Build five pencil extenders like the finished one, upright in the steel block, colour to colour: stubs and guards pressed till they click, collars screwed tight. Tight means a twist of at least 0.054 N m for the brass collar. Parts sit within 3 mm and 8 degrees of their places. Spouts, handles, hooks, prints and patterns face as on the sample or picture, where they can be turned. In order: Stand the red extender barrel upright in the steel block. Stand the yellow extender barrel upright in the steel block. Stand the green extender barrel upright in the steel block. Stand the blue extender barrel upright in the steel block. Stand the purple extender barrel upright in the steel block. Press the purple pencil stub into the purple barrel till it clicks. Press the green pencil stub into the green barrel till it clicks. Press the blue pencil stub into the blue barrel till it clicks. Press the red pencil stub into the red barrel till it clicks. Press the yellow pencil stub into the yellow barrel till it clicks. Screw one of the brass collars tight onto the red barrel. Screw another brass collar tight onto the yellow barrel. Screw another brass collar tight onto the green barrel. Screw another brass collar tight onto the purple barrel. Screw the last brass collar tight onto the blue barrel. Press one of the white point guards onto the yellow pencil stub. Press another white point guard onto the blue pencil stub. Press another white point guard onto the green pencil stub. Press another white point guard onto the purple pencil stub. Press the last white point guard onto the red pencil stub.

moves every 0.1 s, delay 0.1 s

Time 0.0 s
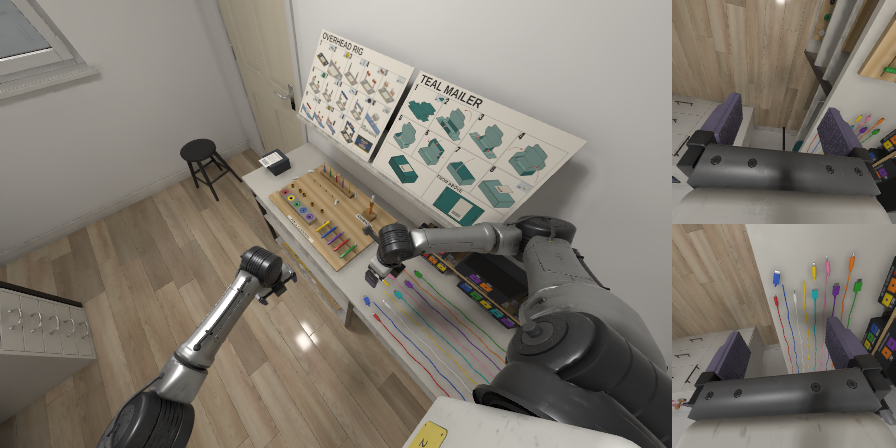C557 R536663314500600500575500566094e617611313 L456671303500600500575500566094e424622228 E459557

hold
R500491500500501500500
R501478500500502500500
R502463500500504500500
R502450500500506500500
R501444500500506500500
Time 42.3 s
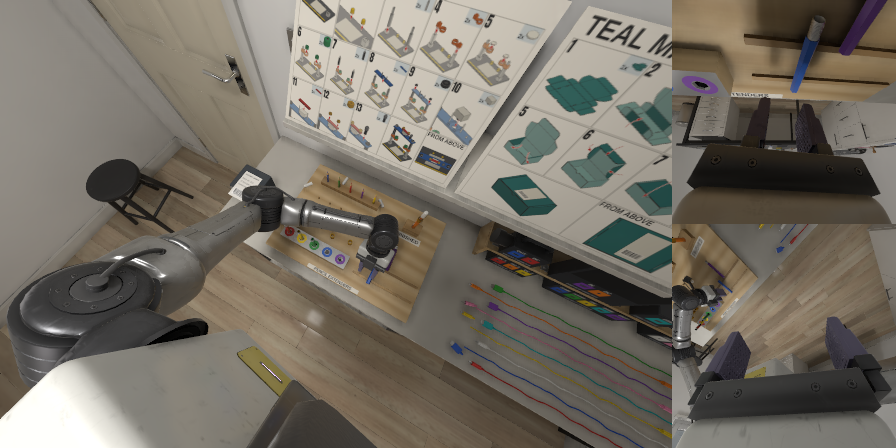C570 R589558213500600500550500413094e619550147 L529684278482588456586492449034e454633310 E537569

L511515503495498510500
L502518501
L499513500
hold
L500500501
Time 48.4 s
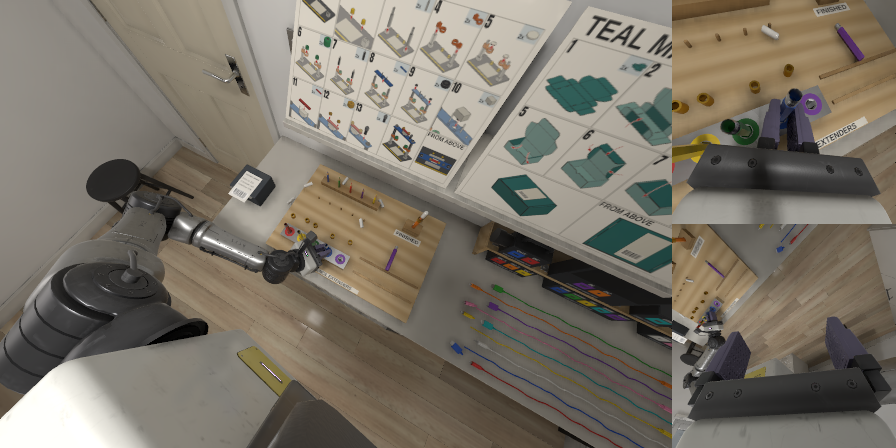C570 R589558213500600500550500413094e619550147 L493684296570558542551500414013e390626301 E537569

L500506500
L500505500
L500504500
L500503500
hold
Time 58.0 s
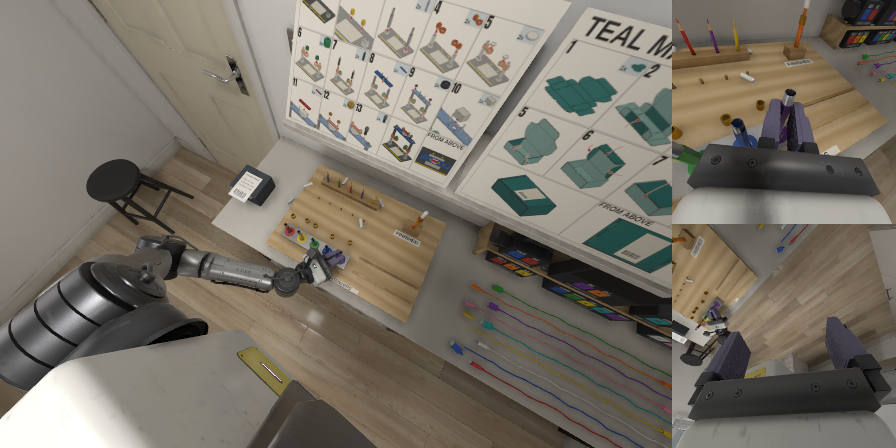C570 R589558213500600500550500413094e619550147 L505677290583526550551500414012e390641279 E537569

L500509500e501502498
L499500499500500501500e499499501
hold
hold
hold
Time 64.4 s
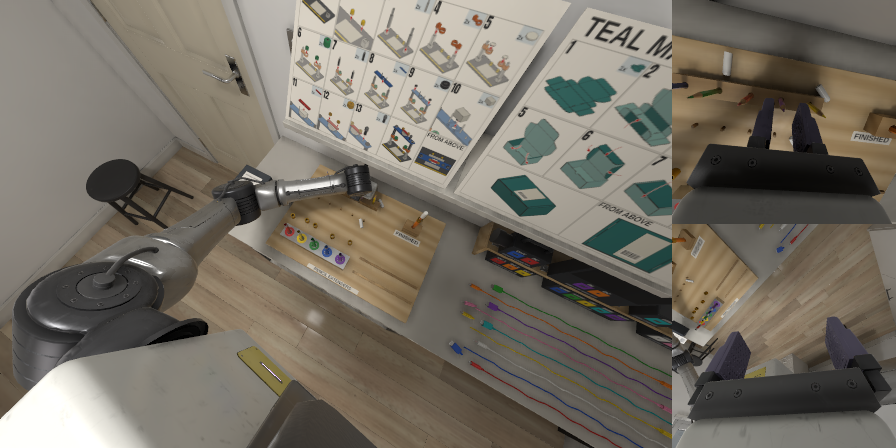C570 R589558213500600500550500413094e619550147 L526679350520591537588500452025e438632313 E537569

hold
hold
L500506501
L502511503
L503513504
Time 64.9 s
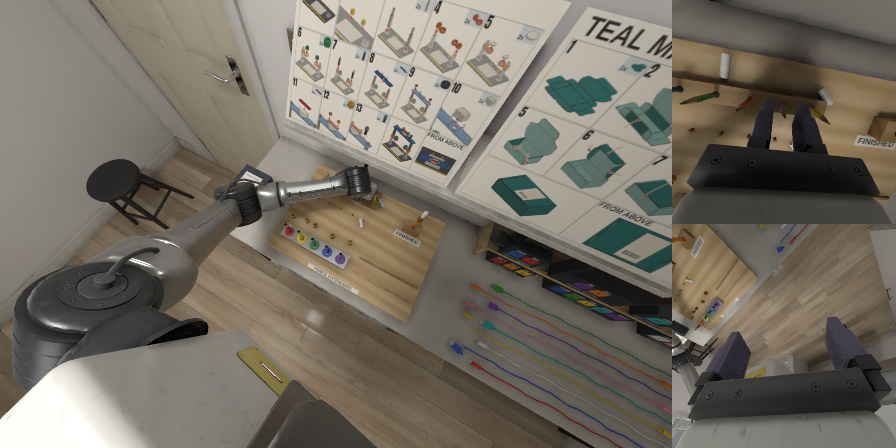C570 R589558213500600500550500413094e619550147 L526682351520590537588500452025e438632313 E537569

L503512504
L501508503
hold
hold
L500500500500500500474
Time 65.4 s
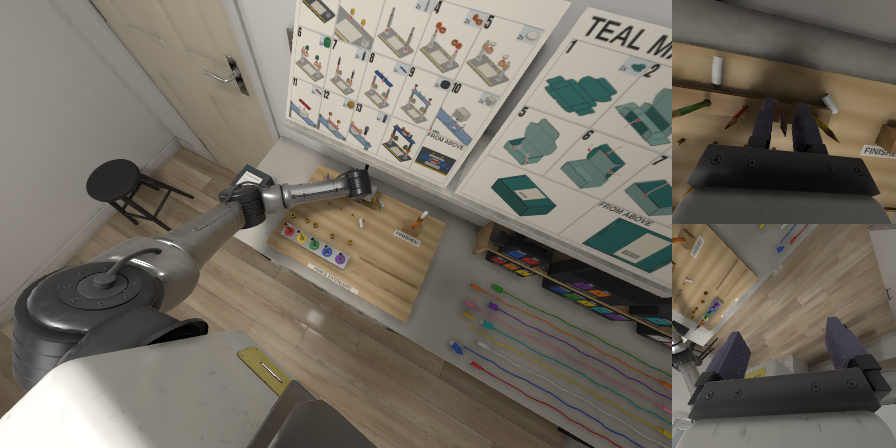C570 R589558213500600500550500413094e619550147 L527687353520590537588500452025e441633312 E537569

L500500500
hold
hold
hold
hold
hold
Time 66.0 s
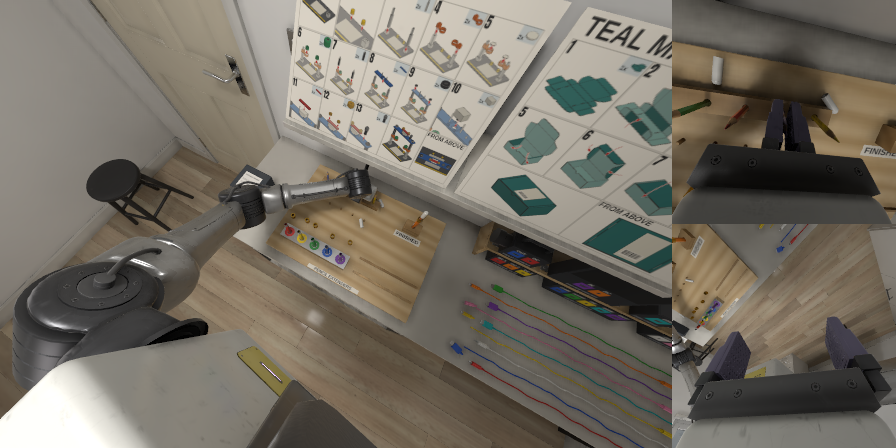C570 R589558213500600500550500413094e619550147 L527687353520590537588500452007e441633312 E537569

hold
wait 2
L500495500
L500489500
L500484501
L500482500
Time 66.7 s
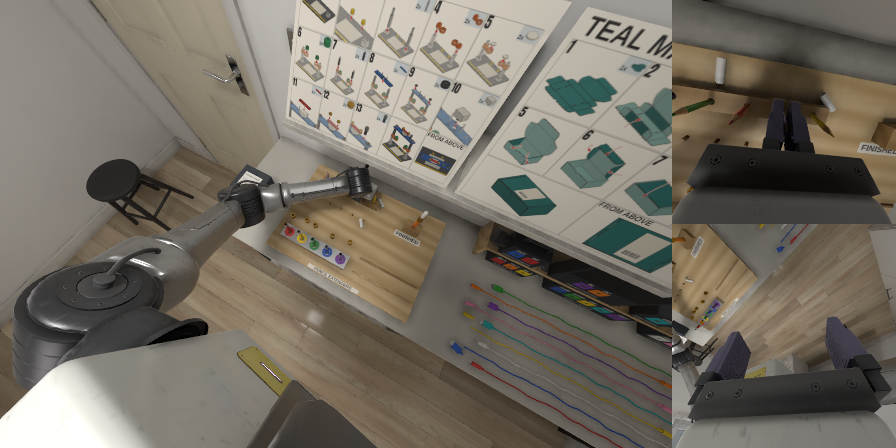C570 R589558213500600500550500413094e619550147 L527684353520590537588500452006e440633312 E537569

L498483496
L495487491
L490490483
L487491476e482501499
L485490470e480501498
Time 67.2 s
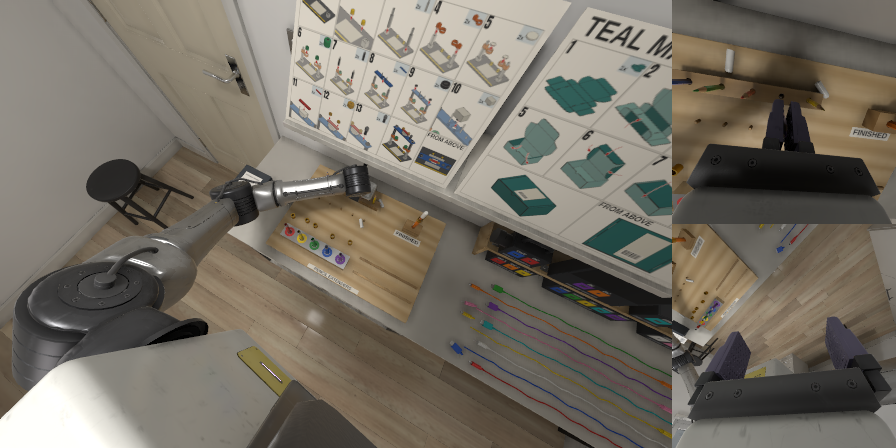C570 R589558213500600500550500413094e619550147 L524676347521590538588500452006e436632313 E537569

L484488466e480503496
L484485460e481503495
L484482455
L484479453
L485479454
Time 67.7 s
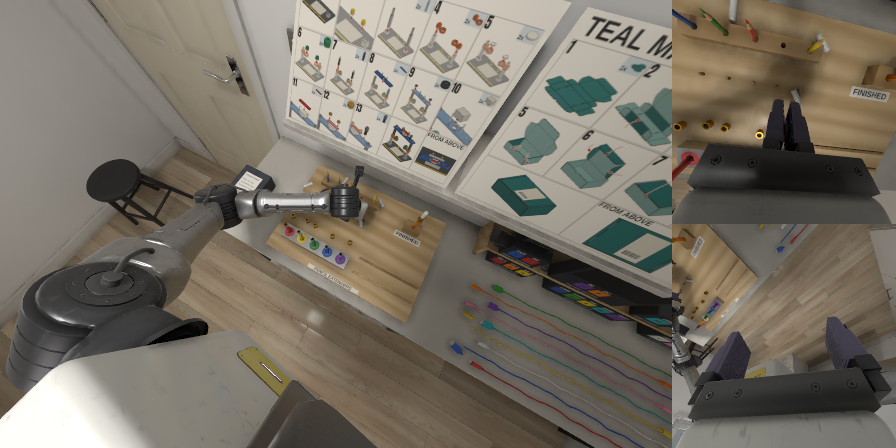C570 R589558213500600500550500413094e619550147 L516667326521590538588500452006e426633311 E537569

L486479453
L487479452
L488481453e502508492
L488484456e505508492
L491492465
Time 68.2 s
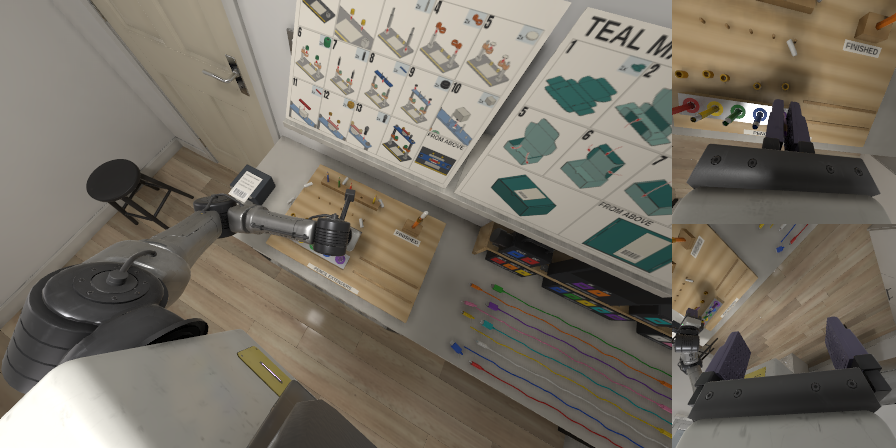C570 R589558213500600500550500413094e619550147 L508656300521590538588500452006e423637306 E537569

L494499475
L497506487500501500500
L499511496
L500510500
L501505500
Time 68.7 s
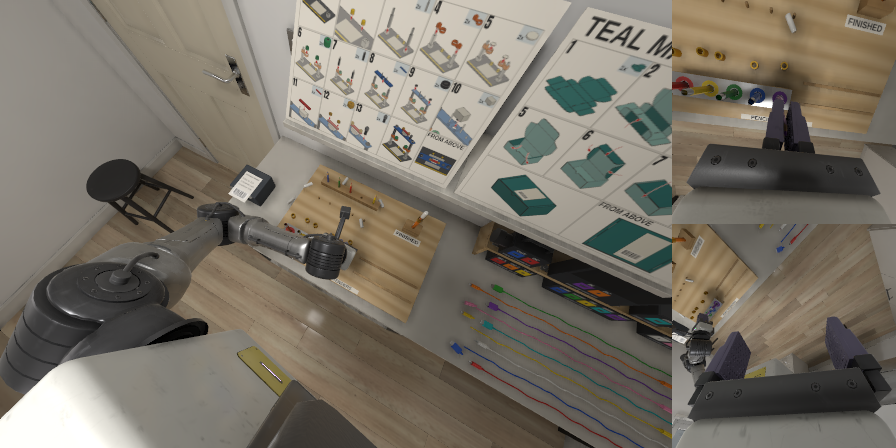C570 R589558213500600500550500413094e619550147 L506658291521590537587500451006e423640302 E537569

L501502500
hold
hold
L500504501
L501508501
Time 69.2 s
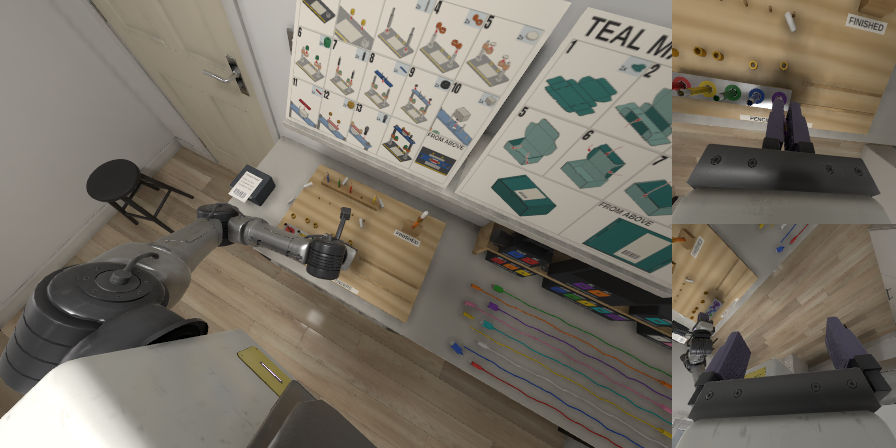C570 R589558213500600500550500413094e619550147 L506659291521590537587500451006e423641302 E537569

L501508501
L501506500
L500505500
L500505500
hold
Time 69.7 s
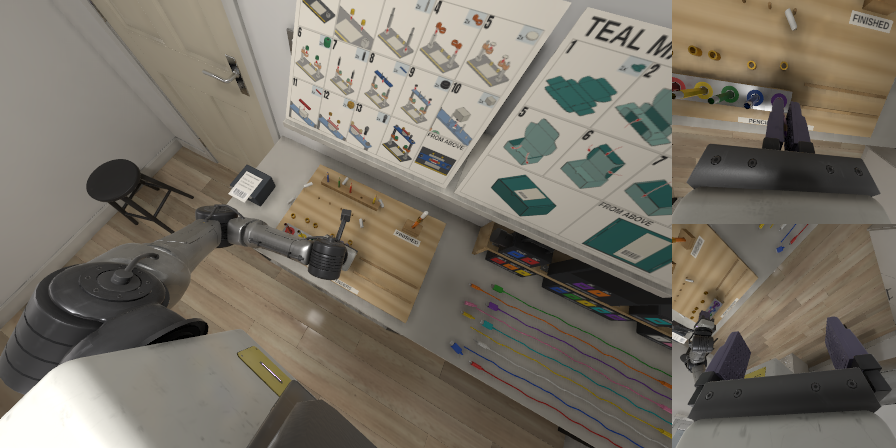C570 R589558213500600500550500413094e619550147 L506663292521590537587500451006e422641301 E537569

hold
hold
L499504500
L499509500
L500513500
L500515500
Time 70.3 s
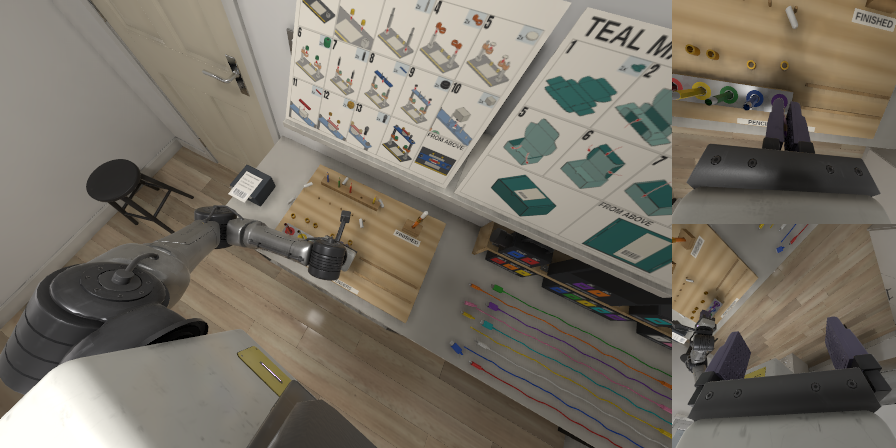C570 R589558213500600500550500413094e619550147 L506665292521590537587500451006e421641300 E537569

L500514500
L500511500
L500509500
L500508500
L500510500
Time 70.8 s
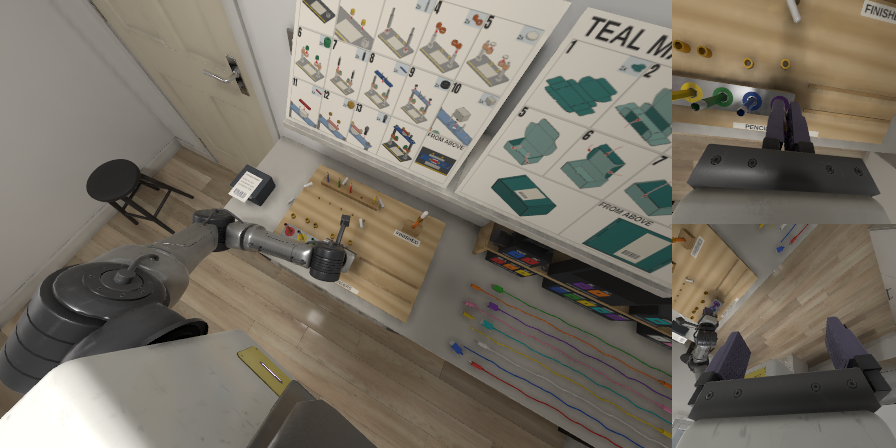C570 R589558213500600500550500413094e619550147 L506671292521590537587500451006e419642298 E537569

L500511500
L499512499
L499511499e499500501
L498507498e499499502
L498504498
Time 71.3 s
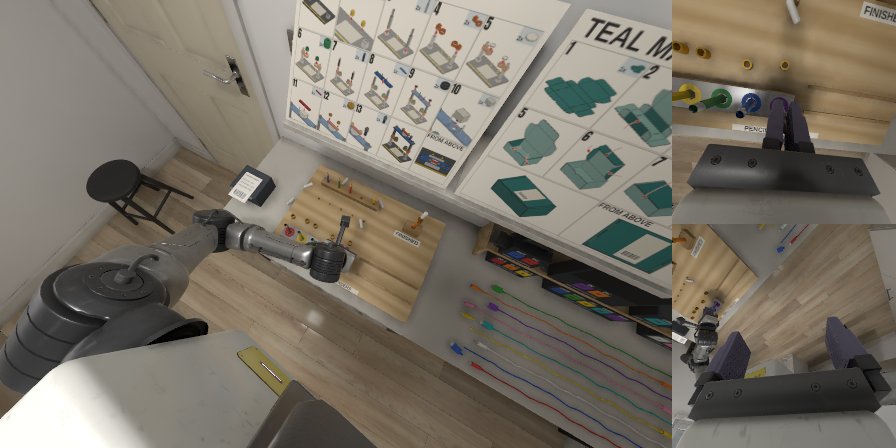C569 R589559213500600500550500413094e619551147 L507672292522590538587500451006e419642298 E537569

L499502499
L499501499
L499500499
hold
hold
L500500499499500501516
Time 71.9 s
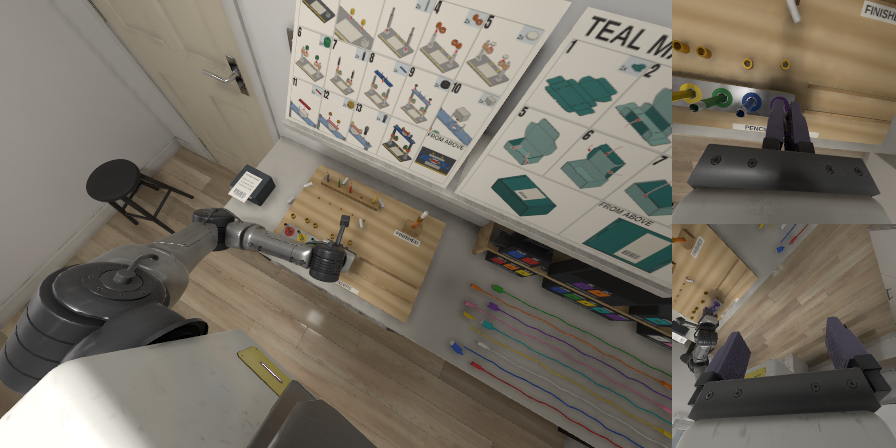C570 R589558213500600500550500413094e619550147 L506671292521590538587500451006e419642299 E537569

hold
hold
hold
hold
hold
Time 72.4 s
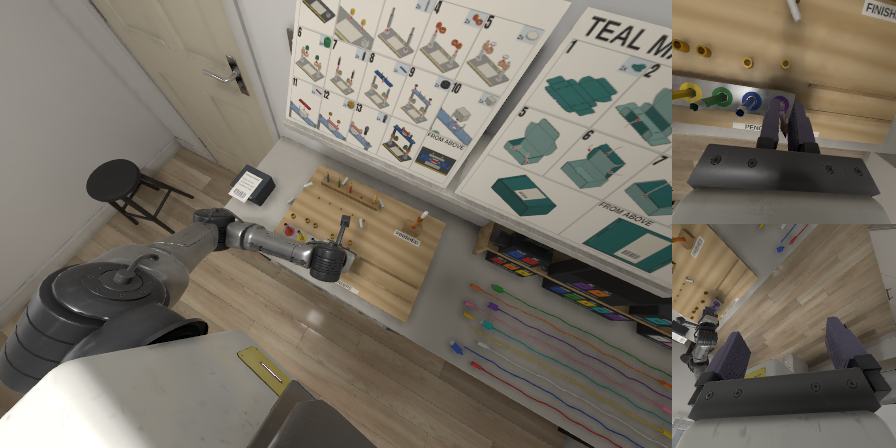C570 R589558213500600500550500413094e619550147 L506671292521590537587500451018e420642299 E537569

L500500501
L502496505
L505491510
L509485516
L509482520
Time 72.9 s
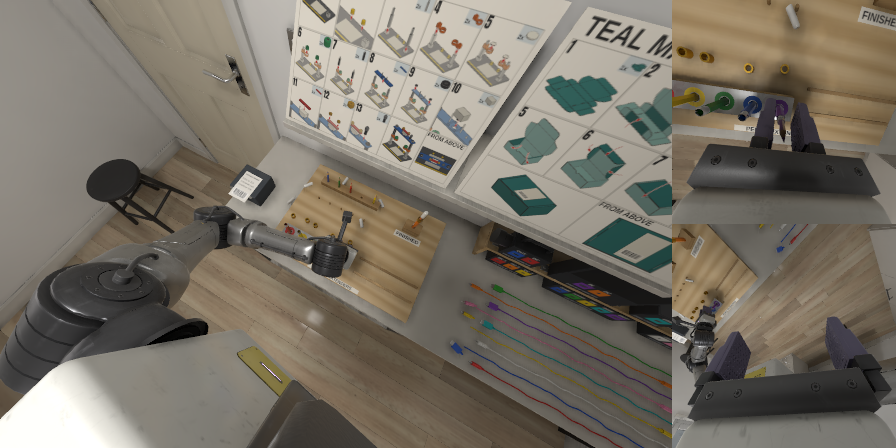C570 R589558213500600500550500413094e619550147 L508669295521591537587500451022e421641300 E537569

L499488528
L486497535500500500504
L481505543e472479515
L483509549e474478515
L489510554e481481513
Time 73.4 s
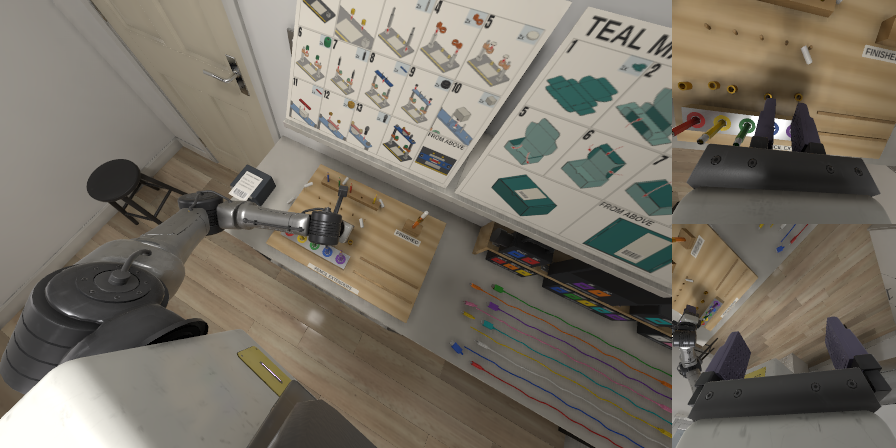C570 R589558213500600500550500413094e619550147 L504666313521591537587500451022e415634307 E537569

L493511555500499500500e490485511
L498511555
L501510555
L503510554
L505511551
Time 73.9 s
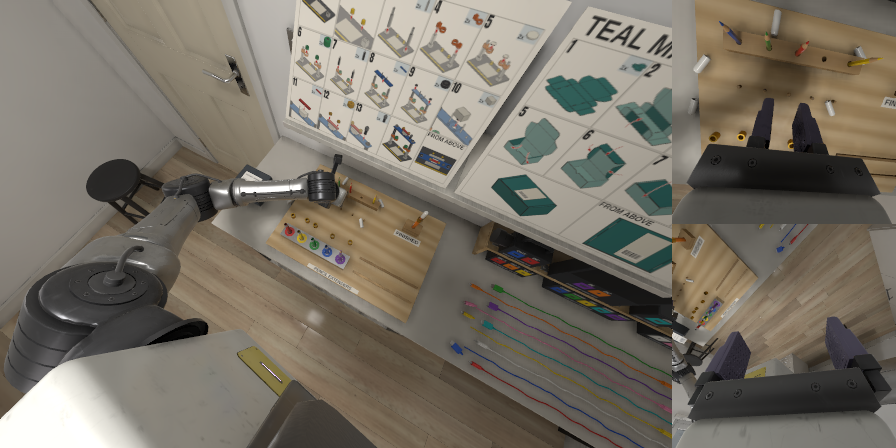C570 R589558213500600500550500413094e619550147 L501672343520591537588500452026e411626313 E537569

L506512543
L505513533
L505516520
L505517511
L503511503
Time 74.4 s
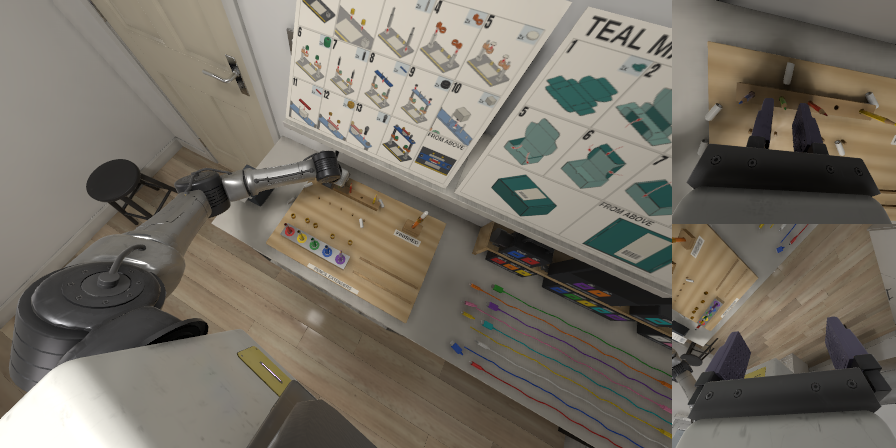C570 R589558213500600500550500413094e619550147 L504679362520591537588500452026e418626316 E537569

L501504500
hold
hold
L501505502
L502510504
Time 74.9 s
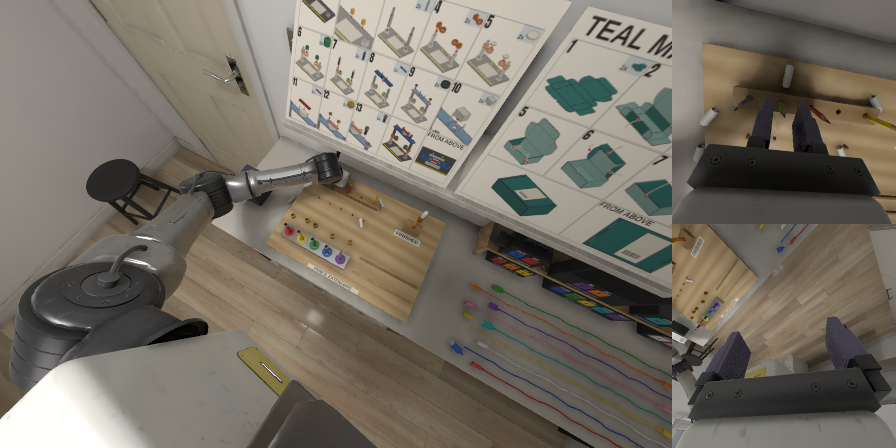C570 R589558213500600500550500413094e619550147 L505681363520591537588500452026e420627316 E537569

L503513505
L503512505
L502507504
hold
L500500500
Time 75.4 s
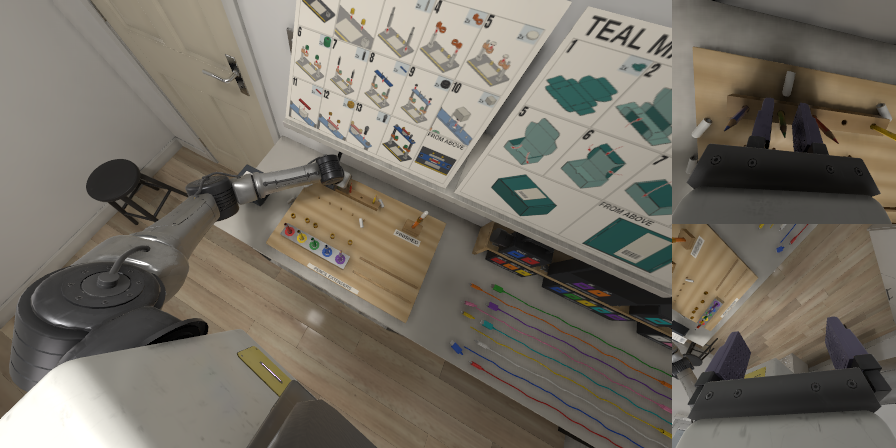C570 R589558213500600500550500413094e619550147 L506687365520591537588500452026e423628315 E537569

L500500499500500500474
hold
hold
hold
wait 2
L500500500
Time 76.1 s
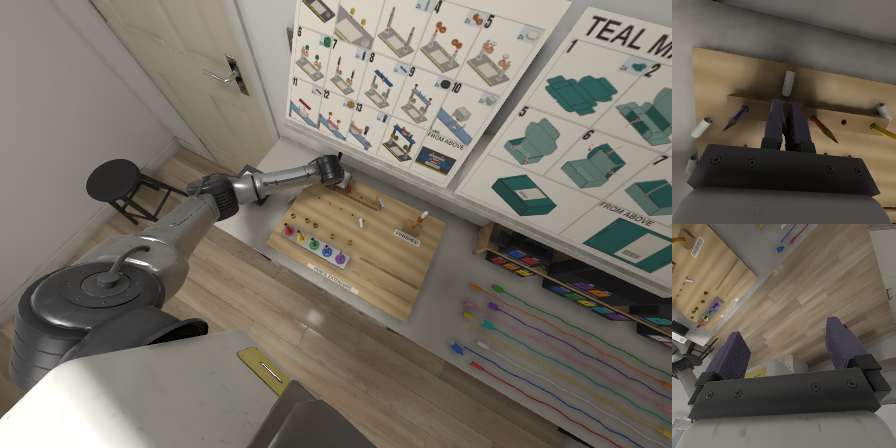C570 R589558213500600500550500413094e619550147 L506687365520591537588500452007e423628315 E537569

hold
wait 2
L500496500
L500490500e497494505
L500484501
L500481500
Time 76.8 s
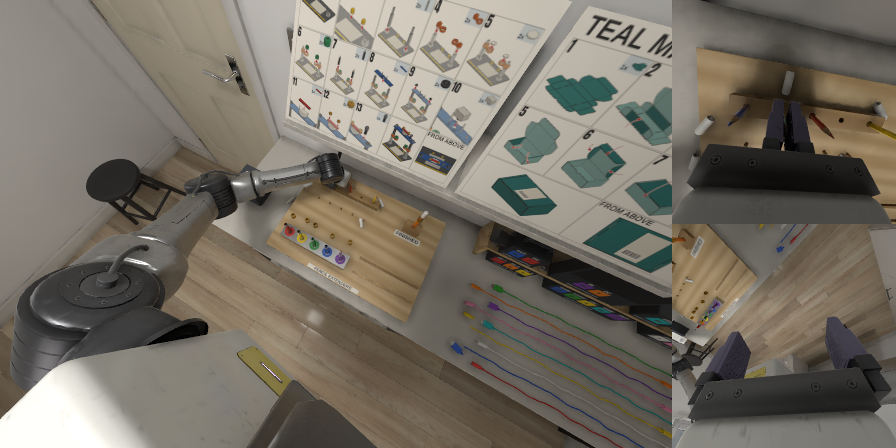C570 R589558213500600500550500413094e619550147 L506684365520591537588500452006e423627316 E537569

L498483496
L495486492
L490490484
L487491476
L485490469
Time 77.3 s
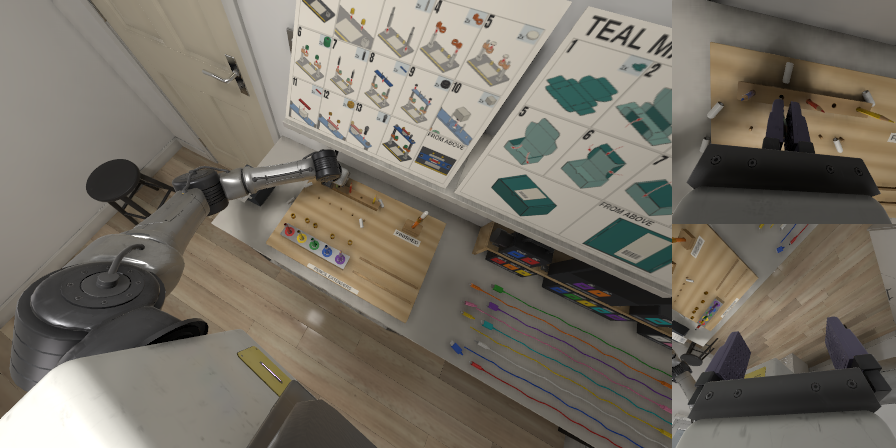C570 R589558213500600500550500413094e619550147 L503676360520590537588500452006e417625317 E537569

L484488465
L483484461
L483481456e476493495
L484480454e479493495
L485479454e482495495
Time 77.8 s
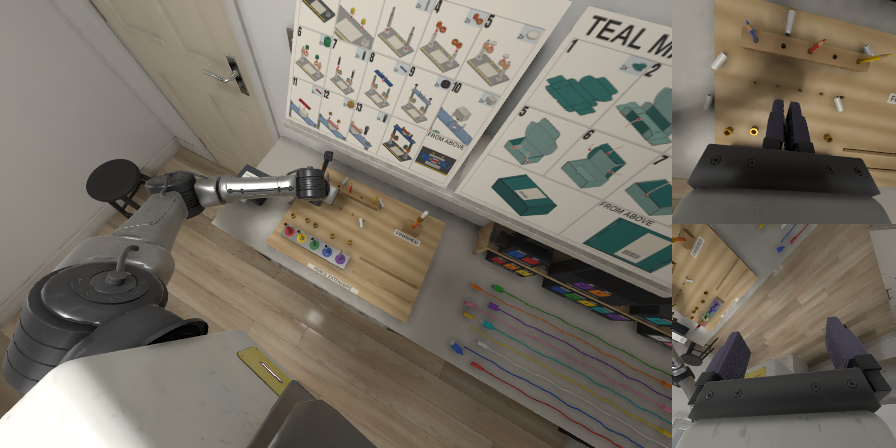C570 R589558213500600500550500413094e619550147 L494667338521590538587500452006e404623313 E537569

L485479453
L485479453
L487481454
L488484457
L490491465
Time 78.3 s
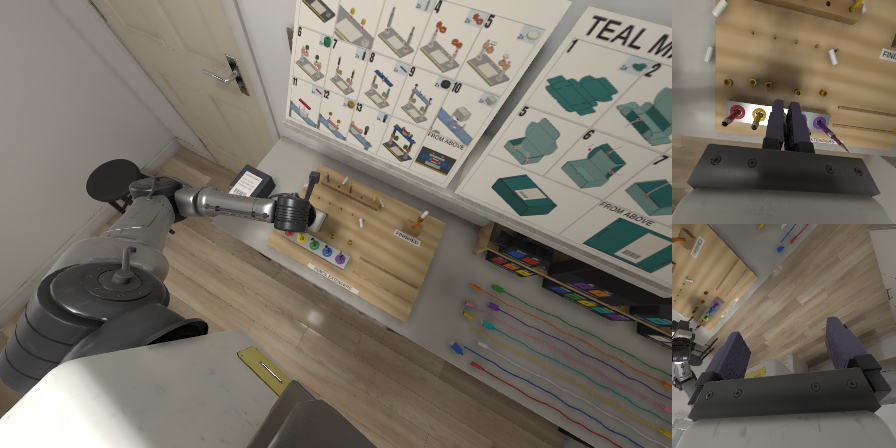C570 R589558213500600500550500413094e619550147 L486656313521590537587500452006e396622310 E537569

L493499475
L497507487
L500511496
L500509500
L500505500
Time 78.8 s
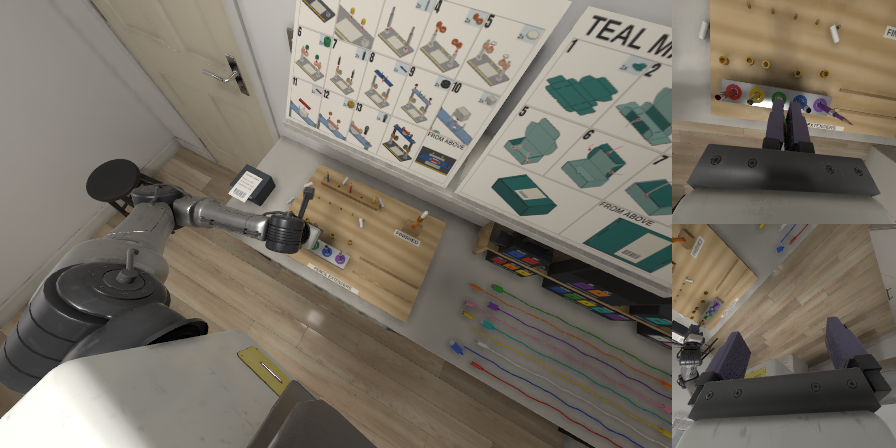C570 R589558213500600500550500413094e619550147 L483657304520591537588500452006e395625306 E537569

L500502500
hold
hold
L501505501
L501508501
L500508501
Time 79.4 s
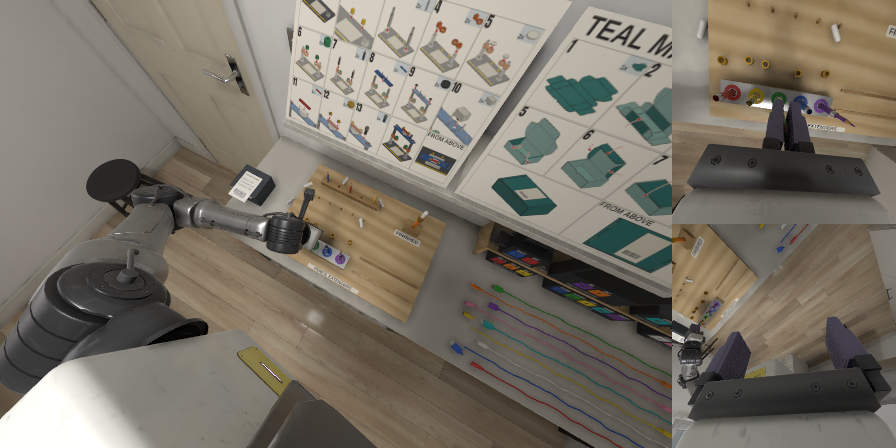C570 R589558213500600500550500413094e619550147 L484659304520591537588500452006e395625306 E537569

L500506500
L500505500
L500505500
hold
L500501500
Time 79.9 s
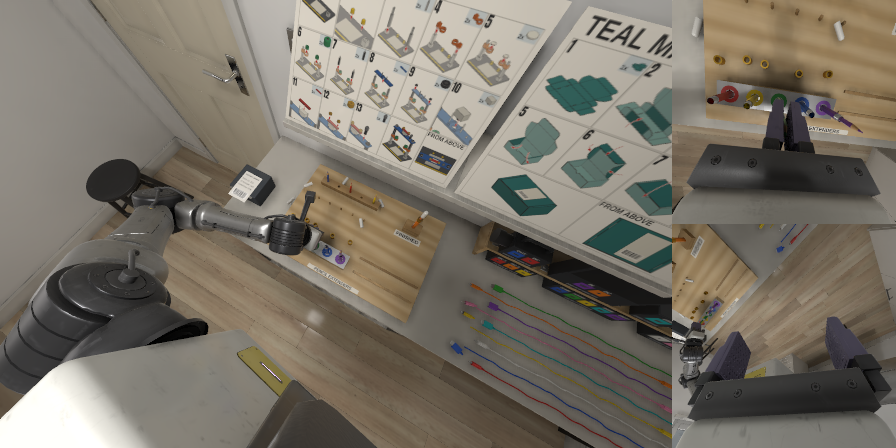C570 R589558213500600500550500413094e619550147 L484662304520591537588500452006e395626305 E537569

hold
hold
L500504500e499498501
L500509500e499499500
L500513500
L500515499
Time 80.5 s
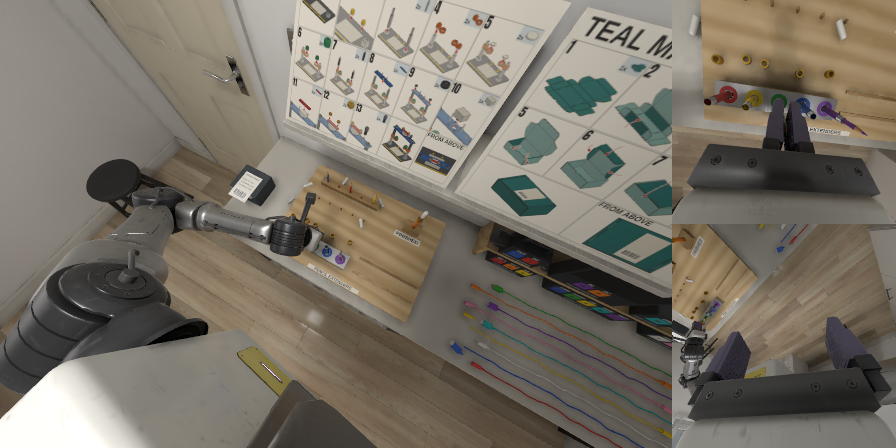C570 R589558213500600500550500413094e619550147 L484665304520591537588500452006e394626305 E537569

L500513500
L500511500
L500509500
L500508500
L500509500
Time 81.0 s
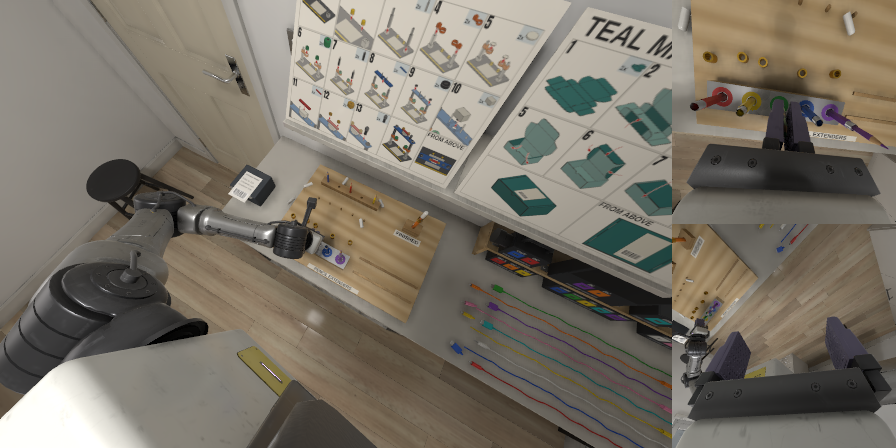C570 R589558213500600500550500413094e619550147 L484671304520590537587500452006e394627303 E537569

L500511500
hold
L499510498
L499507498
L499504498
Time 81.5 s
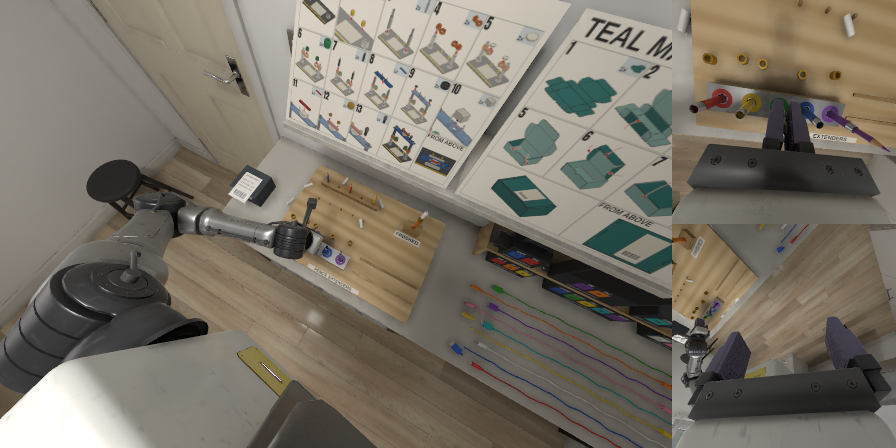C569 R589558213500600500550500413094e619551147 L484671305521590538587500452006e394628302 E537569

L499502498
L499501498
hold
hold
L500500499499500500516
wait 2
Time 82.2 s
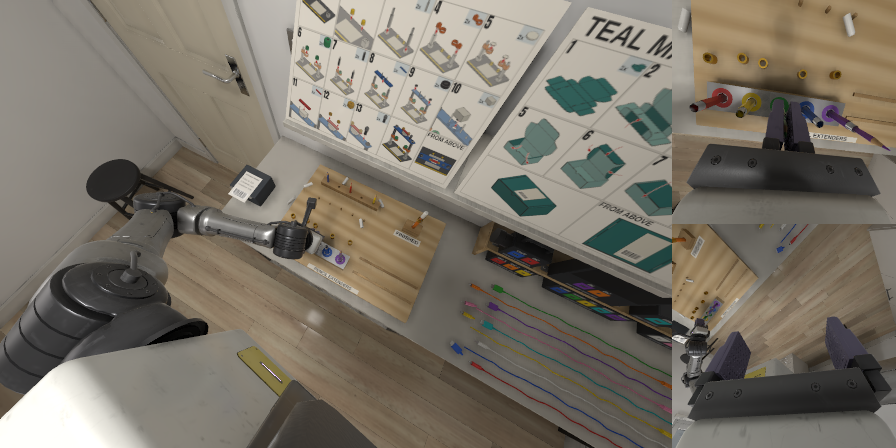C570 R589558213500600500550500413094e619550147 L484671305521590538588500452006e394628303 E537569

hold
hold
L500500500
L501498503
L504494507
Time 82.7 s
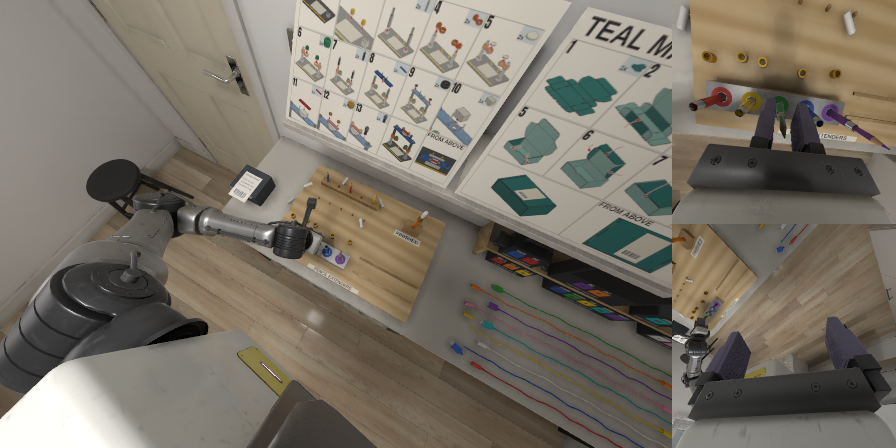C570 R589558213500600500550500413094e619550147 L484671304521590537587500452022e394628303 E537569

L507488513
L510482518
L506485526
L497495536
L493505546500500500504
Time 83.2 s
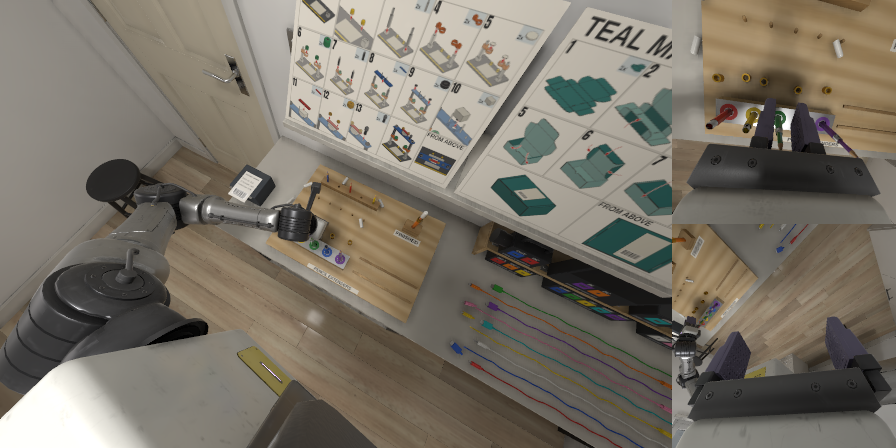C570 R589558213500600500550500413094e619550147 L487665315521590537587500452022e396625307 E537569

L496511553e497484512
L503512558
L507512559
L510513558
L513513557
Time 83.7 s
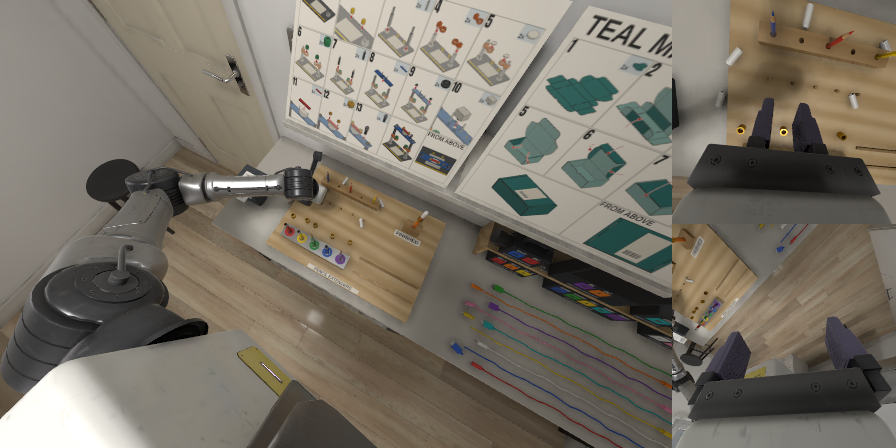C570 R589558213500600500550500413094e619550147 L487670345521591537588500452026e397618313 E537569

L513512552
L512513541
L509516528
L507518516
L504515507
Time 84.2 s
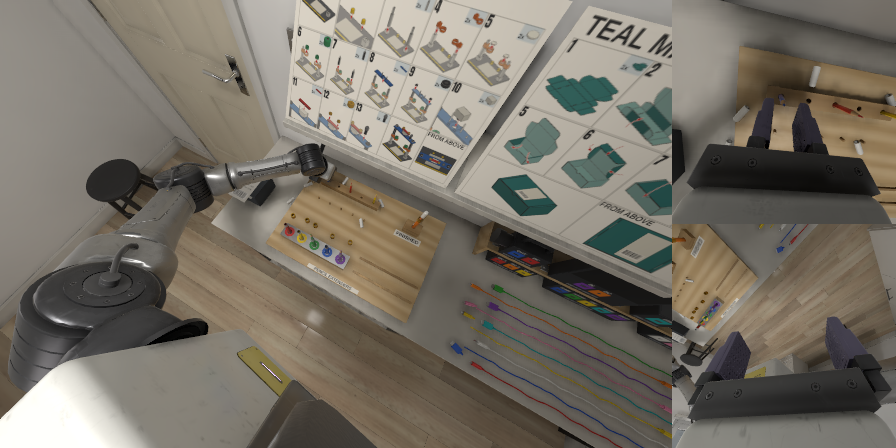C570 R589558213500600500550500413094e619550147 L493678368521591537588499452026e409621317 E537569

hold
L500502500
hold
hold
L501505502
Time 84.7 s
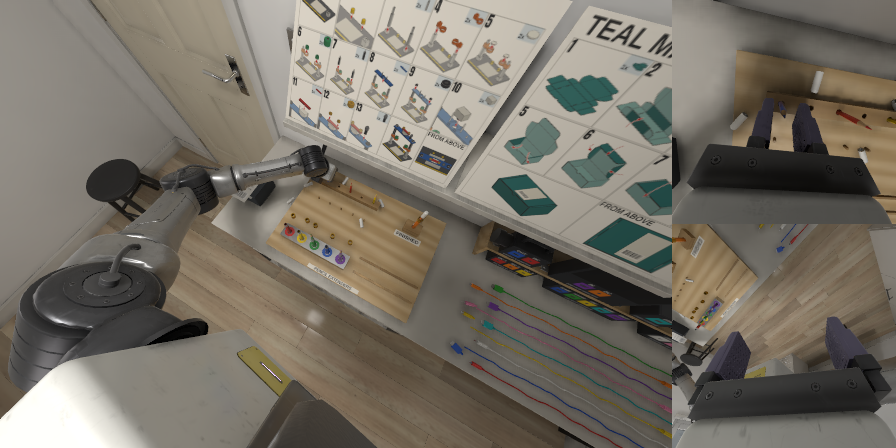C570 R589558213500600500550500413094e619550147 L494681369521590537587500452026e412623316 E537569

L502510504
L503512505
L503512505
L502507503
hold
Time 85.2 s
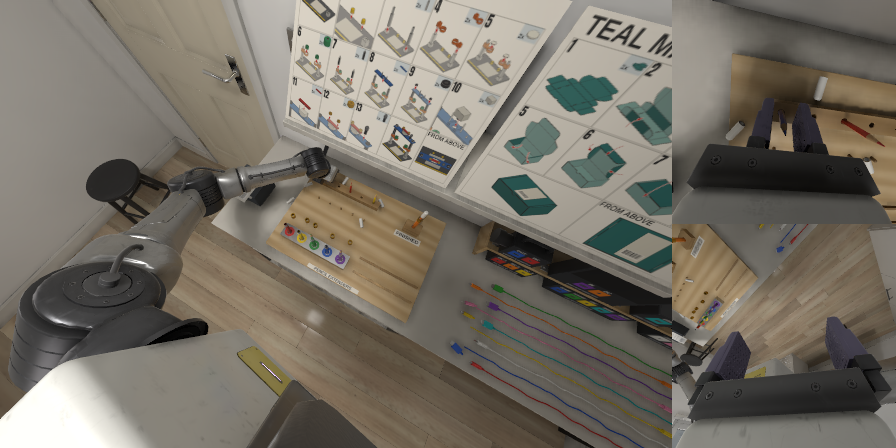C570 R589558213500600500550500413094e619550147 L495686371521591537588500452026e415625316 E537569

L500500500
L499500500500499500474
hold
L500500500
hold
hold
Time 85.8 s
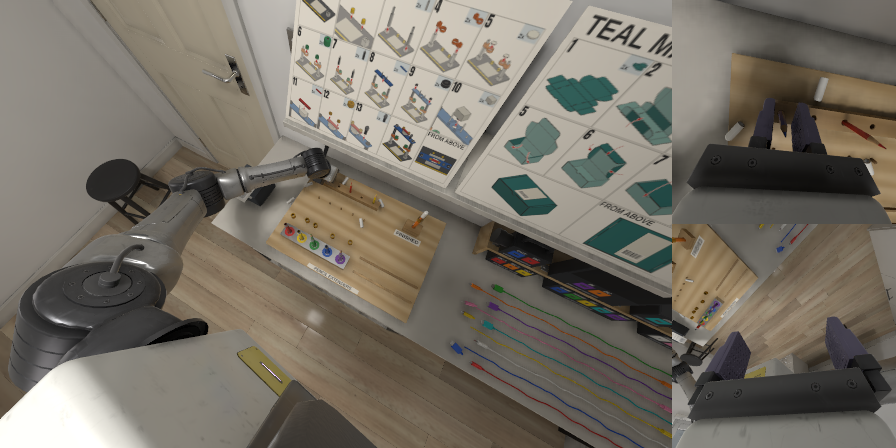C570 R589558213500600500550500413094e619550147 L495687371521590537588500452019e415625316 E537569

hold
hold
hold
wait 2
L500495500
L500490500
